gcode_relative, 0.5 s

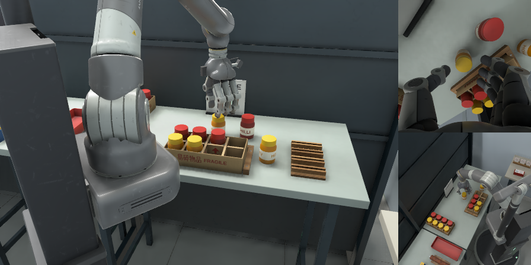R 504 247 121, -1 -5 -100, -6 -100 5, 65, tips 0 -45 176, 30 43 178, 0 43 178, -30 43 178. Camera -133 -603 591, 48 74 -48, 83 -55 -1

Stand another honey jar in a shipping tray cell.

G91 G1 X1.5 Y1.2 Z-4.2 A0.3 B0.1 C0.0 S65.3
